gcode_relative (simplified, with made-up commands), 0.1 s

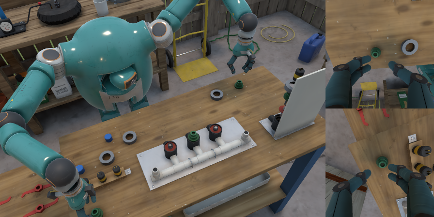R 611 -242 939, 0 0 -100, -97 26 0, 38, tips 0 -28 146, 12 27 147, -12 27 147. L 266 535 965, 0 -1 -100, -13 -99 1, 39, tips 0 29 145, 12 -27 147, -12 -27 146. Base. Camera 1011 -71 1725, -65 19 -73, 37 93 -9

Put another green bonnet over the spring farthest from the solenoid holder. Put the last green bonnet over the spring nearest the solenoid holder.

T1 G91 G1 X0.4 Y0.3 Z-8.0 A0.0 B0.0 C0.0 S41.8
T2 G91 G1 X3.5 Y5.1 Z-6.5 A0.0 B0.0 C0.0 S41.8
